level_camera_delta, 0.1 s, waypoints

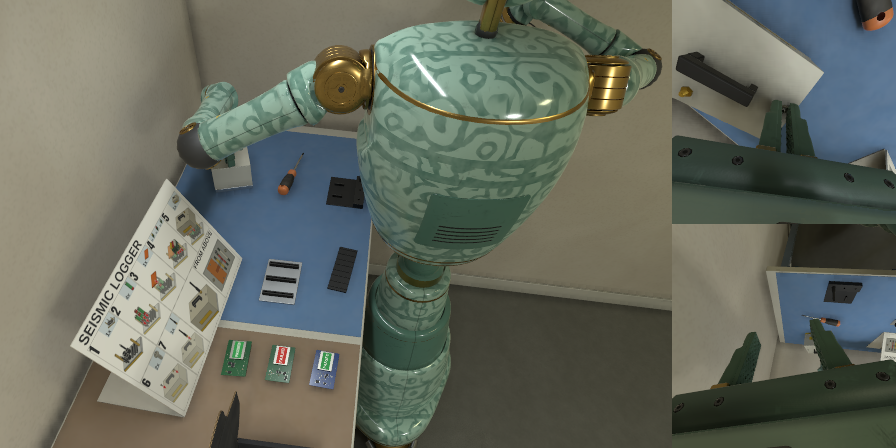R 383 648 1163, -47 85 22, 2 26 -96, 58. L -258 932 1043, 0 100 2, 54 1 -84, 7. Base. Camera 1040, 4 75 66, 100 -5 0

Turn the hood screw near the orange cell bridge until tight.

R500501500 L501501500500574502493 B500500500
